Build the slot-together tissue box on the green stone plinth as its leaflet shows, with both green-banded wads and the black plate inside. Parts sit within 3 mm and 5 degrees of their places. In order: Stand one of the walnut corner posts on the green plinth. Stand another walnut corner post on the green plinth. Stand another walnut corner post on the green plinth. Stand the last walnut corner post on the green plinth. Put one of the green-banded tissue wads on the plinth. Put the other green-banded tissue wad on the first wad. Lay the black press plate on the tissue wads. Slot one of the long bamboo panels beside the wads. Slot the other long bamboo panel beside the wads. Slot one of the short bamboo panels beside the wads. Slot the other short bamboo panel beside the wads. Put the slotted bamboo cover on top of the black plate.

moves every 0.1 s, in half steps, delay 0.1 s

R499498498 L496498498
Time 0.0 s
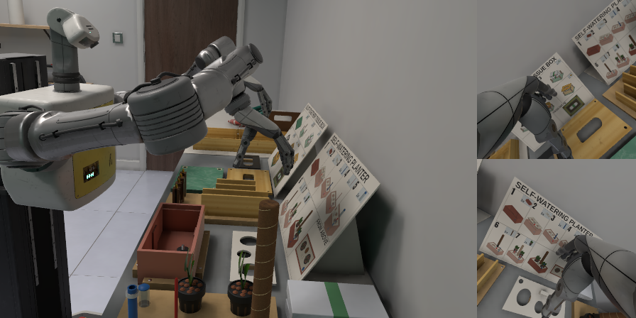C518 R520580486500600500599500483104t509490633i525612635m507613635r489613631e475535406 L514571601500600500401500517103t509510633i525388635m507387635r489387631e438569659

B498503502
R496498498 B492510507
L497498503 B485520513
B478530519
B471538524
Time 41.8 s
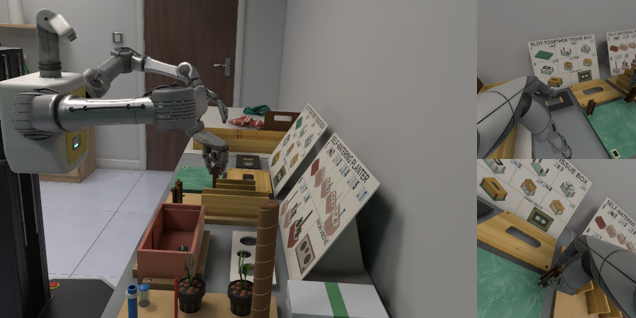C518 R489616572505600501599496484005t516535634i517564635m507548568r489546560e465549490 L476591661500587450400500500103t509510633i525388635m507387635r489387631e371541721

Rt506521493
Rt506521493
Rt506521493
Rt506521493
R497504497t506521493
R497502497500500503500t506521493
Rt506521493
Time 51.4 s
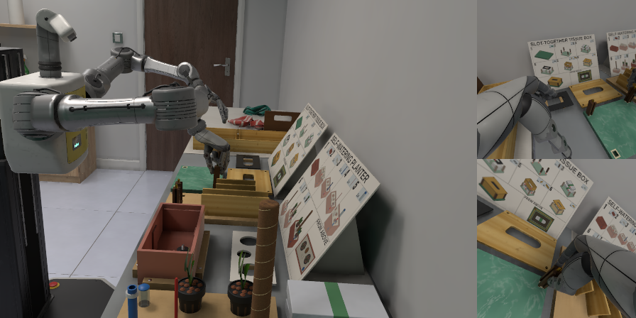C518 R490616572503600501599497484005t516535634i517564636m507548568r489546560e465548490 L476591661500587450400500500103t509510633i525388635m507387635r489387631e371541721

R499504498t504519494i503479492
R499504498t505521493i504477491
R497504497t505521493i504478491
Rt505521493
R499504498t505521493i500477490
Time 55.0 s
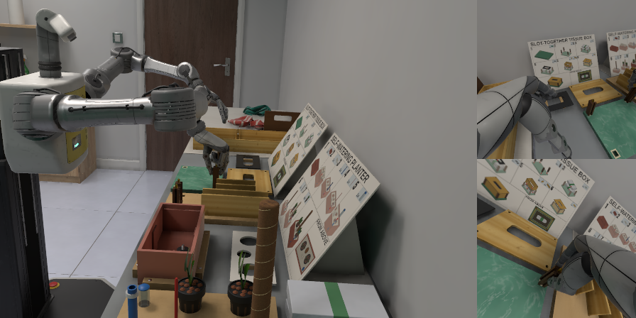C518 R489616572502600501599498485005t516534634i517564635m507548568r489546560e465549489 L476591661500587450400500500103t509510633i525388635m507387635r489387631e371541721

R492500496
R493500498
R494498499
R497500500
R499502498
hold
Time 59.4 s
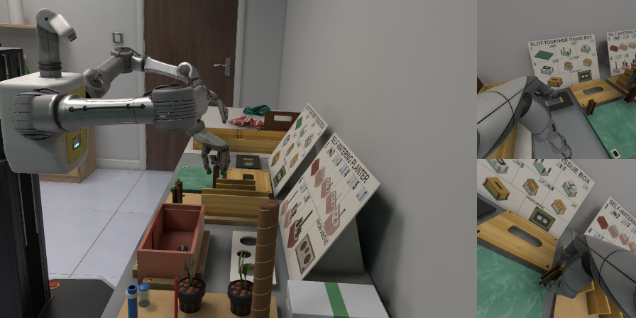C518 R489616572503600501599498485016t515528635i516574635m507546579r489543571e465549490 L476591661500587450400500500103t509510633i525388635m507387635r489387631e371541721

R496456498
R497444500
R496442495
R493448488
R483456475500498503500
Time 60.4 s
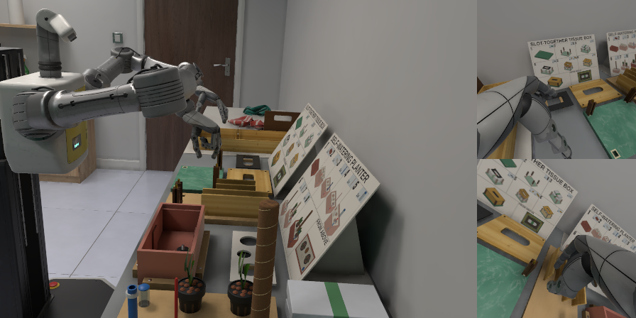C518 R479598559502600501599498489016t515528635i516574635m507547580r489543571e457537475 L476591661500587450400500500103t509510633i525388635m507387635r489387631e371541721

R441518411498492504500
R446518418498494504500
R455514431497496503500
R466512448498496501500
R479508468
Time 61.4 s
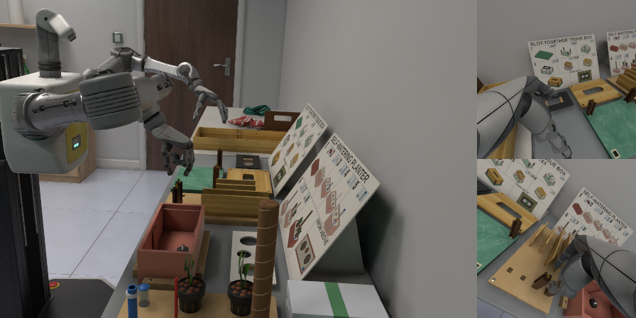C518 R462604533500600500600500496016t515528635i516574635m507547580r489543571e440538448 L476591661500587450400500500103t509510633i525388635m507387635r489387631e371542721

R499520498
R502534499501498502500
R502540499
R499540498
R496536498
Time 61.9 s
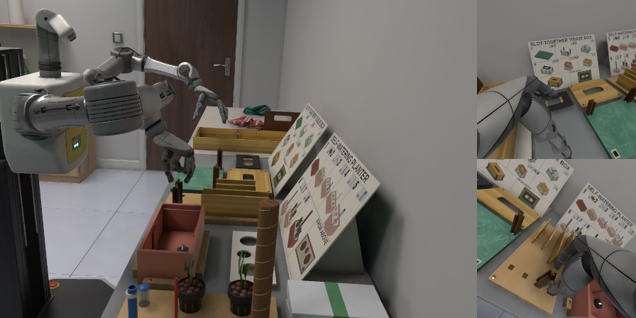C518 R463611533499600500600501497016t515528635i516574635m507547580r489543571e442544448 L476591661500587450400500500103t509510633i525388635m507387635r489387631e371542721

R496526498
R499510498
R499502498
hold
Rt501504500i500497500
Rt501506500i500495500
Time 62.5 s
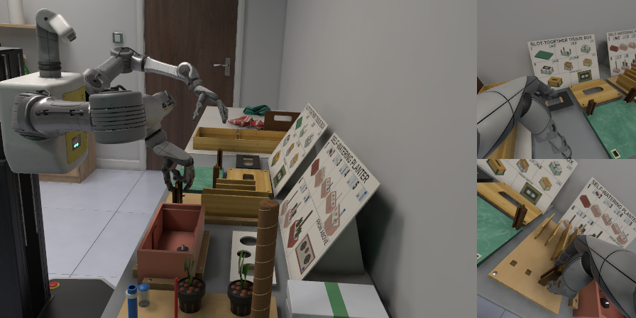C518 R463616533499600500600501497016t515528635i516574635m507547580r489543571e443546448 L476591661500587450400500500103t509510633i525388635m507387635r489387631e371542721

Ri500495500
Rt501505500i500495500
Rt501505500i501495500
Rt501505500i501495500
Rt501507498i501493498m500500499
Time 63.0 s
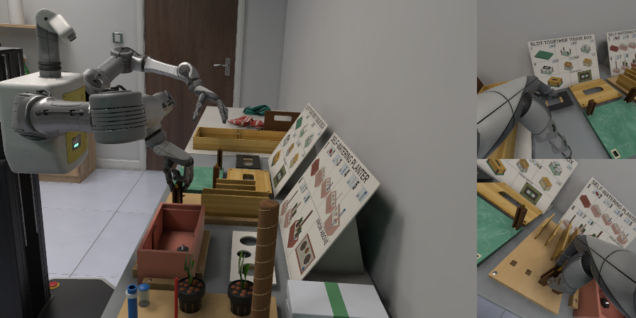C518 R463616533499600500600501497006t516535635i517568636m507547580r489543571e443546448 L476591661500587450400500500103t509510633i525388635m507387635r489387631e371542721

Rt501514495i502485495m500500497r500500497
Rt502521491i503479491m500500496
Rt502521492i503480492r500500497
Rt502522492i504479492m500500497r500500497
Rt502522493m500500497r500500497
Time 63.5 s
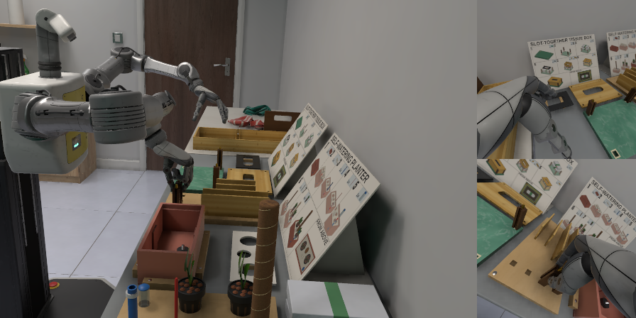C518 R463616533499600500600501497004t516536634i517565635m507547576r489543567e443546448 L476591661500587450400500500103t509510633i525388635m507387635r489387631e371542721

Rt502522493m500500497r500501497
Rt502522492m500500497r500501497
Rt502522492m500500497r500501497
R499490498t502522492m500500497r500501497
R499474498t502522492m500500497
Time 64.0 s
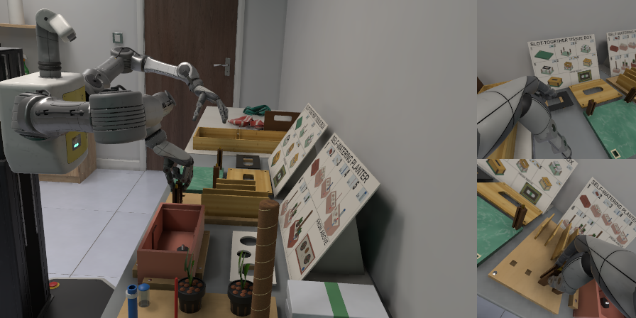C518 R463616533499600500600501497004t516536634i518566635m507547571r489545562e443546448 L476591661500587450400500500103t509510633i525388635m507387635r489387631e371542721

R497460500t502522492m500501497r500501499
R497454500t502522492r500501499
R496456511t502522492r500501499
R494464528t503522492
R489478550t503522492e542486561
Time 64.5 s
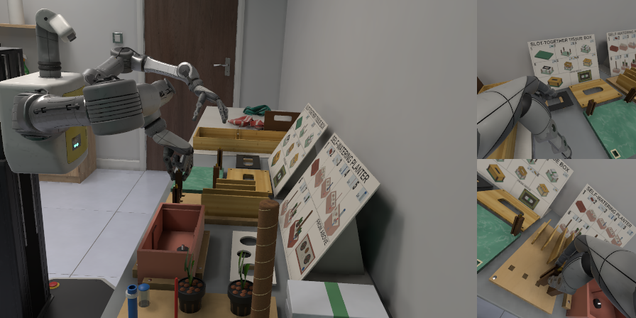C518 R463606534499600500600501497004t516536634i518566635m507548568r489546560e442541448 L476591661500587450400500500103t509510633i525388635m507387635r489387631e371542721

R485494574t503522492e561494592
R482506592e571502613
R479516602
R480522599
R481524588
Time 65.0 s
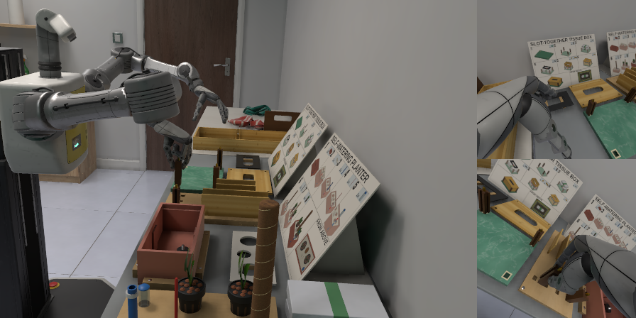C518 R459606554499600500600501497004t516537634i518566635m507548568r489546560e457540473 L476591661500587450400500500103t509510633i525388635m507387635r489387631e371542721

R484520572
R486514553
R491510533
R496504514
R498500501500502500500
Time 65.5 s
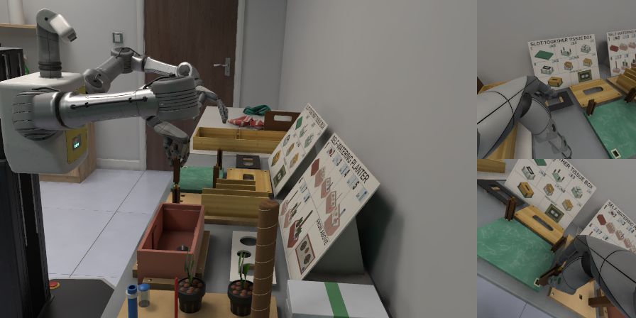C518 R456611572499600500600501497004t516537634i518566635m507548568r489546560e465544496 L476591661500587450400500500103t509510633i525388635m507387635r489387631e371542721

R497498497
hold
hold
R497502497500500497500e500494503
R497504497500502497500e498484510
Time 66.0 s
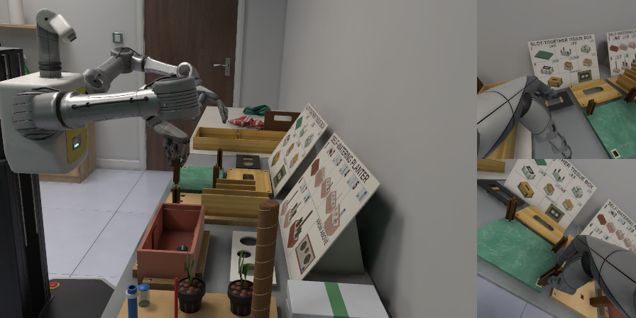C518 R456611572499600499600501496004t516537634i518566635m507548568r489546560e465543497 L476591661500587450400500500103t509510633i525388635m507387635r489387631e371542721

R496504498e498480507
R496504498500502500500e498486507
R497506497
R497508497
R499510498
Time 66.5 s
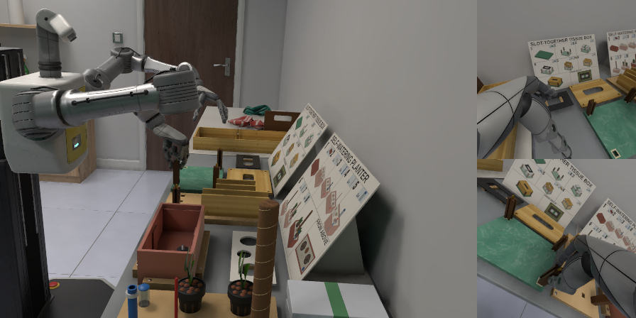C518 R455613572500600499600500495004t516537634i518566635m507548568r489546560e465540499 L476591661500587450400500500103t509510633i525388635m507387635r489387631e371542721

R499510498
R499508498
R497506497
hold
hold
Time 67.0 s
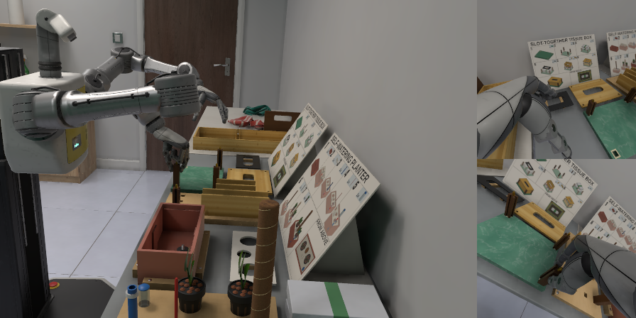C518 R455616572500600499600500495004t516537634i518566635m507548568r489546560e465542499 L476591661500587450400500500103t509510633i525388635m507387635r489387631e371542721

hold
Rt503512496i501488496
Rt500501500i500499500
Rt500499500i500501500
hold
Rt500500499i500500499
Rt500499500i500501500
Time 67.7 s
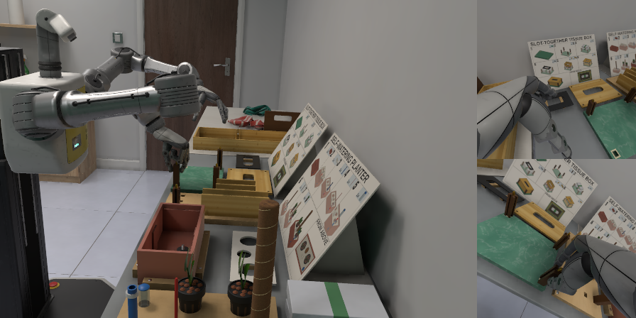C518 R455615572500600499600500495008t516534634i518568635m507548568r489546560e465542499 L476591661500587450400500500103t509510633i525388635m507387635r489387631e371542721

Rt499496500i500504500
Rt499493500i499507500m500499505r500498505
Rt499495500i499504500m500498508
Ri499501500m500498508r500499507
Rm499500506r500499506
Rr500499505
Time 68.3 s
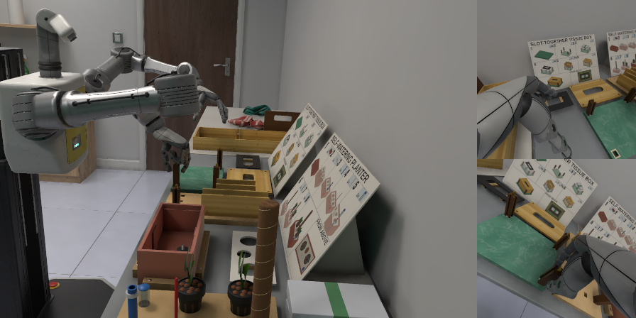C518 R455615572500600499600500495016t515528634i517574635m507546576r489544566e465542499 L476591661500587450400500500103t509510633i525388635m507387635r489387631e371542721

Rr500499503
Rm500500502
Rr500500501
R497492500
R497474500
R499456498
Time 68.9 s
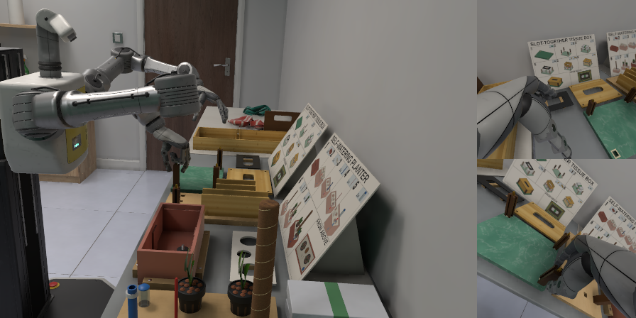C518 R455615572500600499600500495016t515528634i517573635m507546580r489543571e465542499 L476591661500587450400500500103t509510633i525388635m507387635r489387631e371542721

R499448498
R499448496
R499452493
R501460479
R504470461
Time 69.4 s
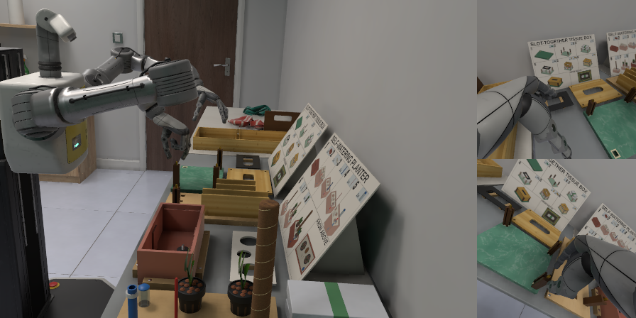C518 R455602572500600499600500495016t515528634i517573635m507546580r489543571e462532494 L476591661500587450400500500103t509510633i525388635m507387635r489387631e371542721

R507482438
R510494417
R511504406
R512510400
R512512397500498500500
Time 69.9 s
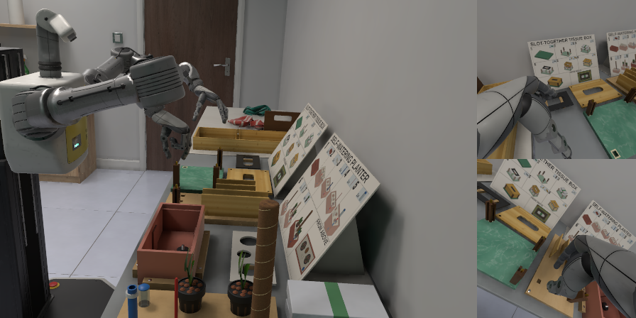C518 R458599552500600500600500495016t515528634i517573635m507546580r489543571e453533468 L476591661500587450400500500103t509510633i525388635m507387635r489387631e371542721

R512510397
R512510403
R510510414
R509508428
R506504447
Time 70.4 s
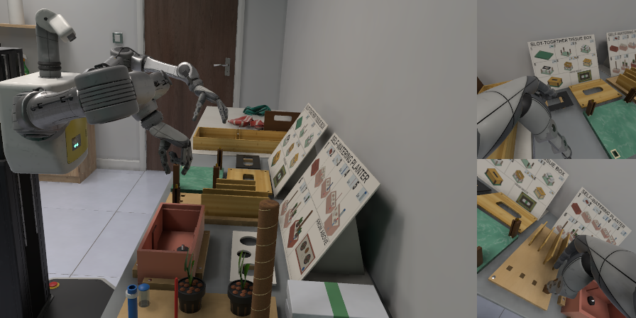C518 R461602529500600500600500496016t515528634i517573635m507546580r489543571e437536445 L476591661500587450400500500103t509510633i525388635m507387635r489387631e371542721

R504502466
R500502484
hold
hold
hold
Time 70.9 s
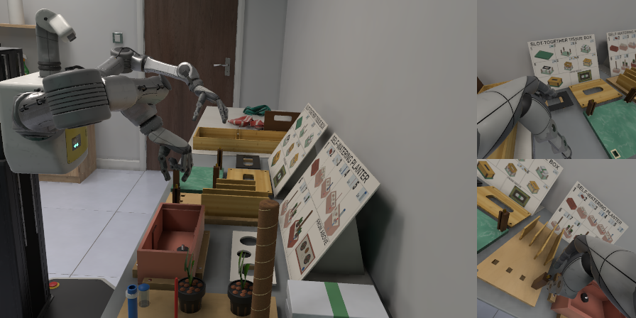C518 R462603521500600500600500496016t515528634i517573635m507546580r489543571e428536437 L476591661500587450400500500103t509510633i525388635m507387635r489387631e371542721

R499512498e504502502
R499530498502498499500e507510502
R500540500
R499544498
R499540498
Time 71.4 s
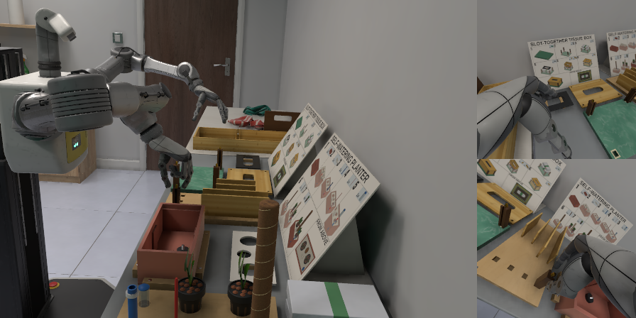C518 R463611522500600500600500497016t515528634i517573635m507546580r489543571e430540438 L476591661500587450400500500103t509510633i525388635m507387635r489387631e371541721

R497530500
R497516500500500500500
hold
hold
Rt500502500i499498500
Rt501505500i500495500
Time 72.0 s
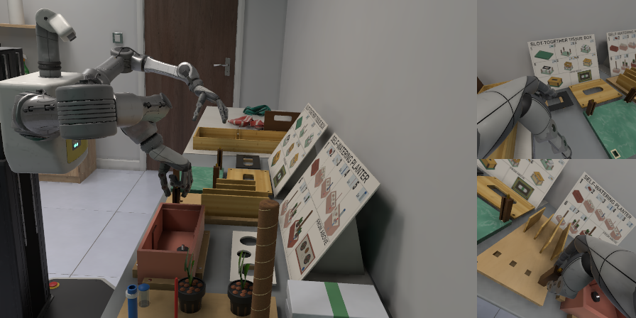C518 R463616522500600500600500497016t515528634i517573635m507546580r489543571e432542438 L476591661500587450400500500103t509510633i525388635m507387635r489387631e371541721

Rt501505500i500495500
Rt501505500i500494500
Rt501504500i500495500
Rt501504500i501494500
Rt500504499i501495499
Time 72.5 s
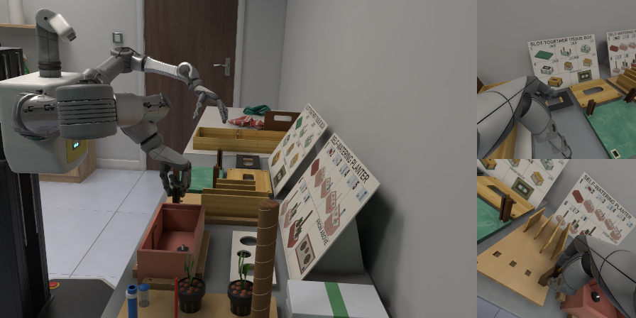C518 R463616522500600500600500497007t516534635i517567636m507547580r489543571e432542438 L476591661500587450400500500103t509510633i525388635m507387635r489387631e371541721

Rt501512496i502487495m500500497r500500497
Rt502520493i503480492
Rt502521492i503480492m500500496r500500497
Rt502521493m500500497r500500497
Rt502520493m500500497r500500497
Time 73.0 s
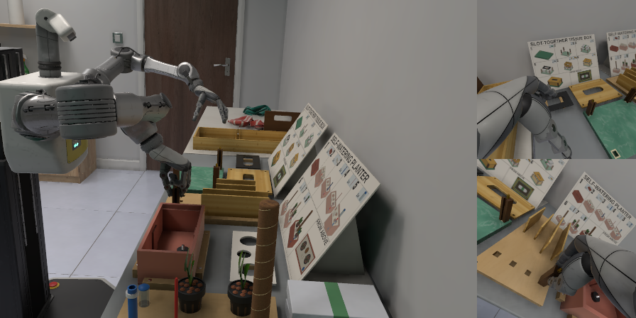C518 R463616522500600500600500497004t516535634i517565635m507547576r489543568e432542438 L476591661500587450400500500103t509510633i525388635m507387635r489387631e371541721

Rt502520493m500500497r500500497
Rt502520493m500500497r500501497
Rt502520493m500500497r500501497
R499496498t502520493m500500497r500501497
R499482498t502520493m500500497
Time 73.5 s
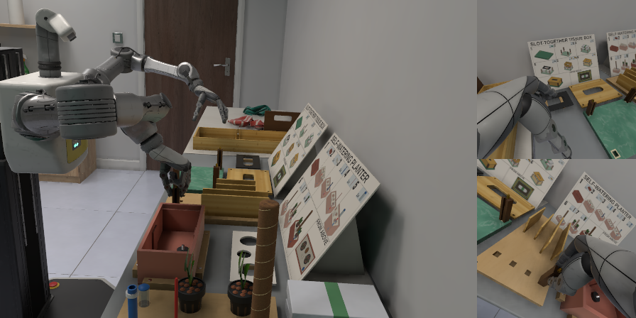C518 R463616522500600500600500497004t516535634i517565635m507547572r489544563e432542438 L476591661500587450400500500103t509510633i525388635m507387635r489387631e371541721

R499464498t502520493m500500497r500501498
R497454500t502520493m500501498
R498450501t502520493m500501498r500502499
R501446507t502520493m500501499
R503444516t502520493
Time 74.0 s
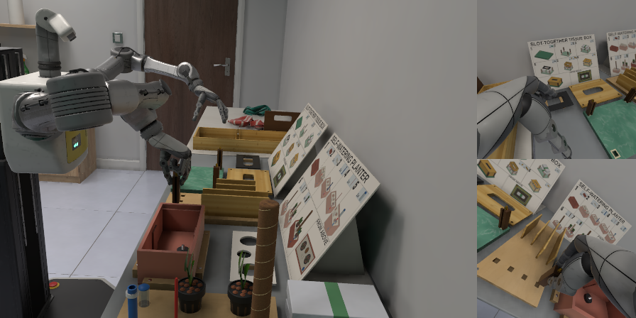C518 R463605522500600500600500496005t516535634i517565635m507548568r489546560e429538437 L476591661500587450400500500103t509510633i525388635m507387635r489387631e371541721

R504450527t502520493
R506458536t502520493
R509464549t502520493e542478548
R509472559t502520493
R508480571t502520493
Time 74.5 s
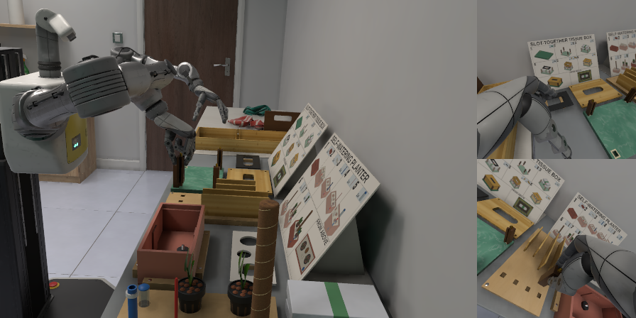C518 R465593534500600500600500496005t516535634i517565635m507549568r489547560e438531448 L476591661500587450400500500103t509510633i525388635m507387635r489387631e371542721

R509488581t502520493
R509496593t502520493
R506502603t502520493
R502508607t502520493
R497514605t502520493
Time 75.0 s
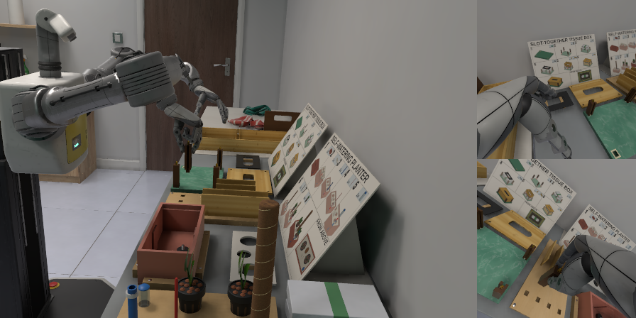C518 R467592556500600500600500496005t516535634i517565635m507549568r489547560e452530469 L476591661500587450400500500103t509510633i525388635m507387635r489387631e371542721

R495518602t502520493e539504615
R492520604t502520493
R487522605t502520493
R485526602t502520493
R482528599t502520493
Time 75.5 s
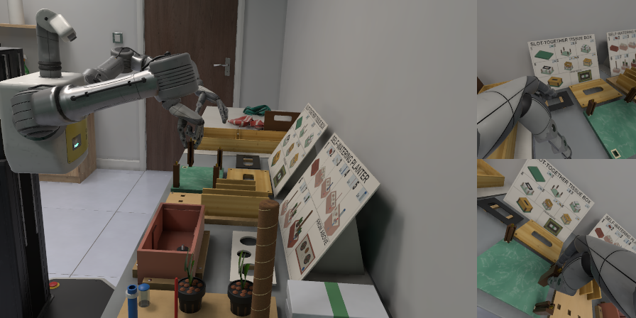C518 R465599588499600499600500496005t516535634i517565635m507549568r489547560e463532507 L476591661500587450400500500103t509510633i525388635m507387635r489387631e371541721

R478528600t502520493
R475530600t502520493
R474530598t502520493
R474528588t502520493
R476524576t502520493
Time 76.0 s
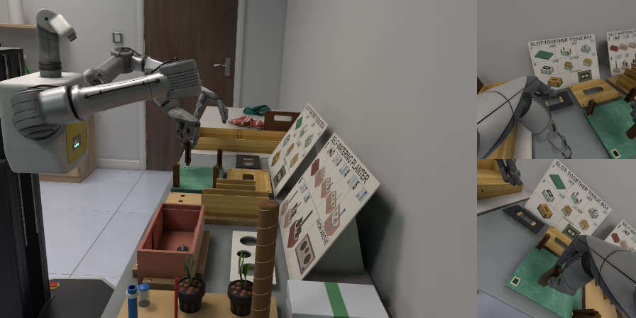C518 R460607612500600499600500496005t516535634i517565635m507549568r489547560e463537531 L476591661500587450400500500103t509510633i525388635m507387635r489387631e371541721

R480520558t502520493
R485512538t502520493
R491506518t502520493
Rt502520493
R499498498t502520493
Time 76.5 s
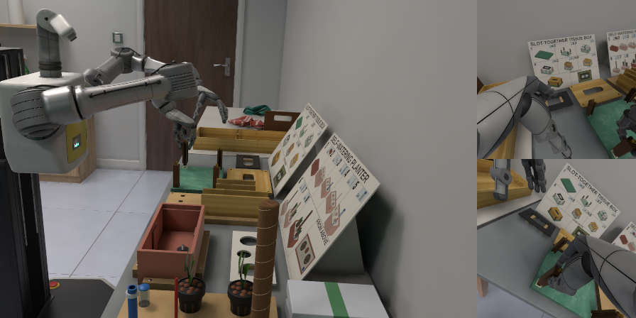C518 R456611624500600500600500496005t516535634i517565635m507549568r489547560e459540546 L476591661500587450400500500103t509510633i525388635m507387635r489387631e371541721

Rt502520493
Rt502520493
Rt502520493
R499500498t502520493
R497502497500498500500t502520493
R497506497t502520493
R499506498t502520493
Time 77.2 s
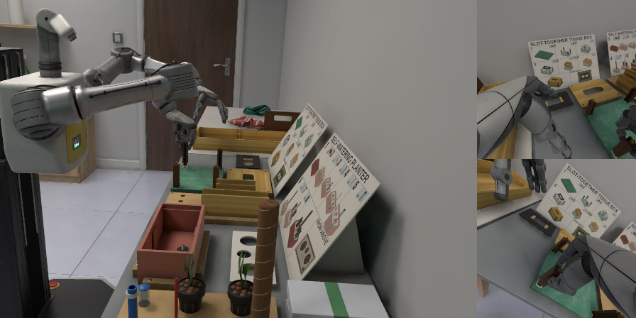C518 R456611624500600500600500497005t516535634i517565635m507549568r489547560e459541545 L476591661500587450400500500103t509510633i525388635m507387635r489387631e371541721

R499506498t502520493
R497506497t501520493
R497508497t501520493
R499508498t501520493
R499508498t501520493
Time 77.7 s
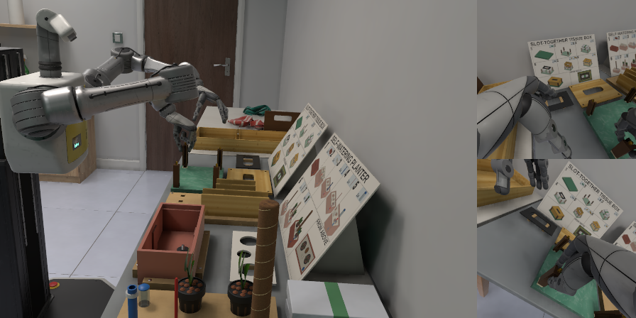C518 R456614624500600500600500497005t516535634i517565635m507549568r489547560e459542546 L476591661500587450400500500103t509510633i525388635m507387635r489387631e371541721

R497508500t501520493
Rt501520493
R497502497t501520493
Rt501520493
Rt501520493
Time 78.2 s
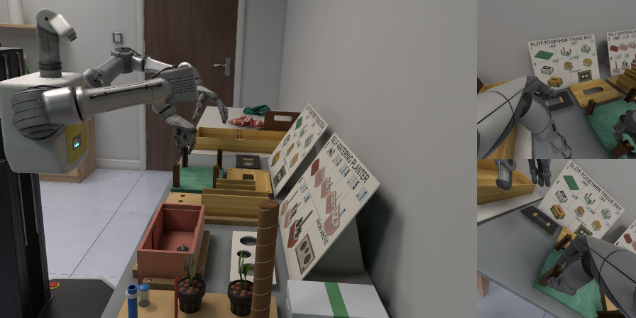C518 R456616624500600500600500497005t516535634i517565635m507549568r489547560e459543546 L476591661500587450400500500103t509510633i525388635m507387635r489387631e371541721

R499498498t501520493
Rt501510497i502490497
Rt500501500i500499500
Rt500499500i500501500
hold
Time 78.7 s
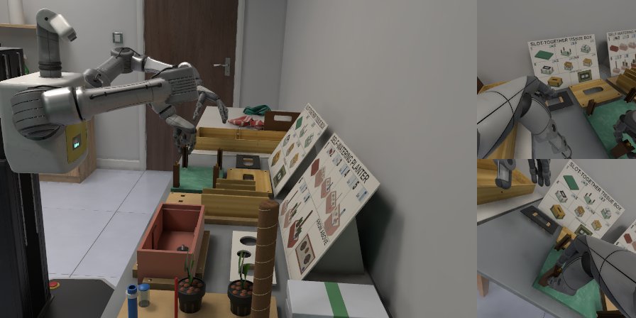C518 R456615624500600500600500497008t516533634i517567636m507549568r489547560e459543546 L476591661500587450400500500103t509510633i525388635m507387635r489387631e371541721

Rt500499500i500500499
Ri500501500
Rt499496500i499505500m500500501
Rt499495500i499507500m500500502r500498505
Ri500505500m500499507
Rt500499500i500502500m500499505r500499506
R499490498m500499507r500499506
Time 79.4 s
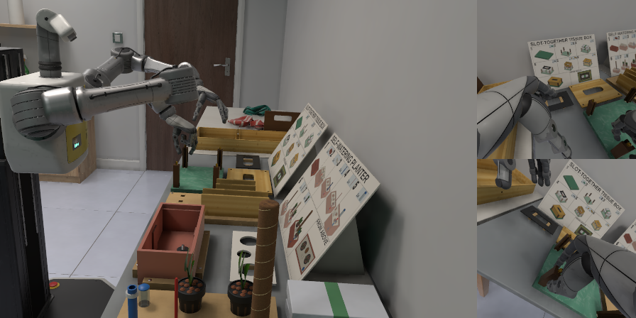C518 R456616624500600500600500497016t515528634i516573635m507548571r489545564e459543546 L476591661500587450400500500103t509510633i525388635m507387635r489387631e371541721

R499472498m500500506r500499505
R497456497m500500505
R497444497r500499502e498480494
R499444498e496478495
R499454498
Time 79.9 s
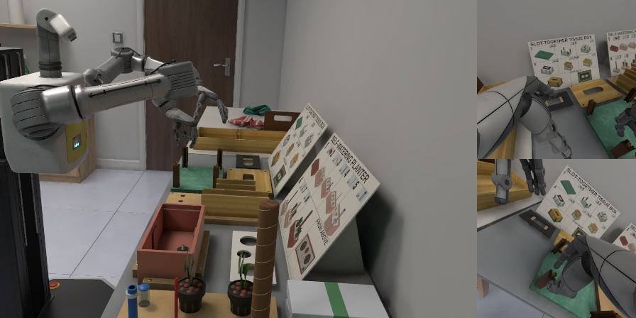C518 R456606624500600500600500497016t515528634i516574635m507547579r489543571e459537544 L476591661500587450400500500103t509510633i525388635m507387635r489387631e371541721

R499470498m500500501
hold
hold
hold
Rt500497500i500504500m499500501
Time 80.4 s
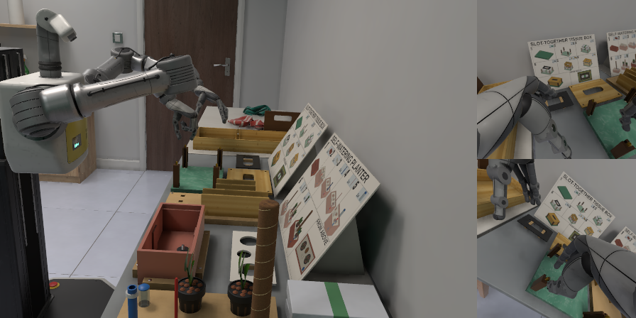C518 R456601624500600500600500497015t515529634i516574635m507547580r489543571e458535544 L476591661500587450400500500103t509510633i525388635m507387635r489387631e371542721

Rt497482502i500517500m499505513r500501506
Rt494463499i501546491m497531536r498512530
Rt492444485i503555482m497566536r497552548
Rt494453480i507545478m499580516r496588531
Rt497471482i507523485m503557498r500577507
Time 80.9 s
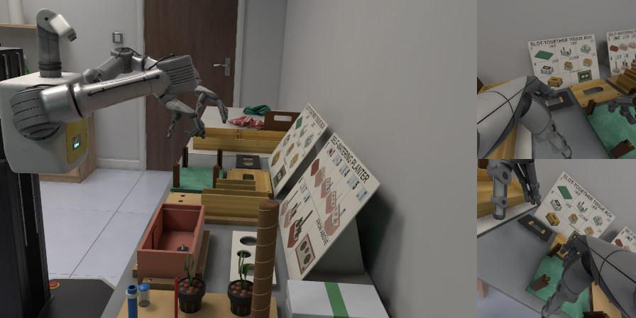C518 R456601624500600500600500497104t507479628i518626623m503595622r486575617e458535544 L476591661500587450400500500103t509510633i525388635m507387635r489387631e371541721

Ri505510492r503547487
Rm502513494r503518490
Rm500508496
hold
R503496487t500501501i500497504m500497504r500497504
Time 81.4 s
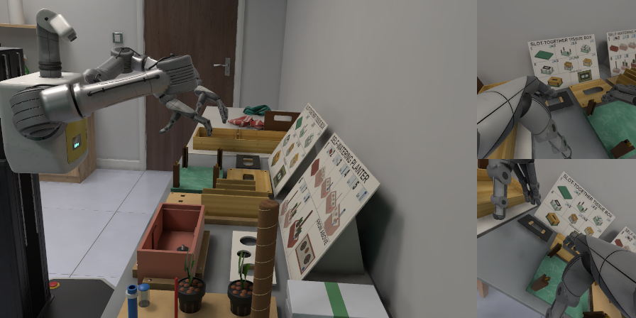C518 R456601624500600500600500497104t506461615i525642611m507642612r488642609e458535544 L476591661500587450400500500103t509510633i525388635m507387635r489387631e371541721

R509496470500502500500t501505503i500493507m500492508r500493507
R520496445502506499500t501508507i500490509m500490510r500490510
R531494426502512499500t501511509i500489509m500489509r500489509
R538492413503516497500t501512508i500489509m500489509r500489509
R540490406502518496500t501511505i500489508m500489508r500489508
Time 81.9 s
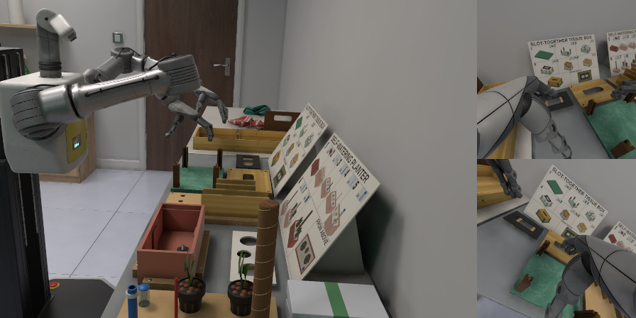C518 R462600612501600501600499491104t507471623i525630623m506629624r489630620e461534534 L476591661500587450400500500103t509510633i525388635m507387635r489387631e371542721

R542492402502520496500t501509504i500490507m500495504r500495504
R543492401502524496500i500495503m500495503r500495503
R546492398502526496500t500503500i500497502r500497502e499484416
R548490400503528495500t499493497m500498501e491474419
R546490401503530495500t499501500i500494502m500496501e490482421
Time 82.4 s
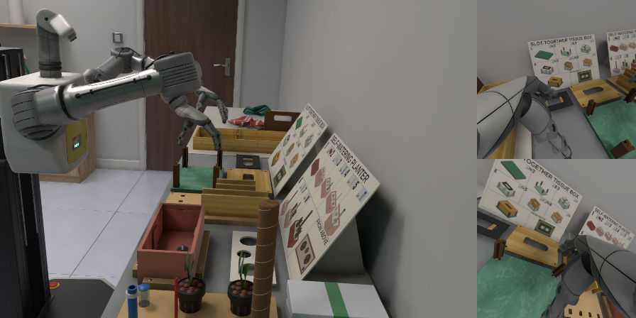C518 R476598583506600504595496468104t508481628i525619631m506619632r489620628e463530506 L476591661500587450400500500103t509510633i525388635m507387635r489387631e371541721

R547490403503530495500t500500499i500499500m500499500r500499500
R547490403503532495500t500502500i500501500
R547492403505534493500t500502501
R546492401505534493500t500506502i500499500m500499500
R547492403505534493500t500514504i500494502m500496501
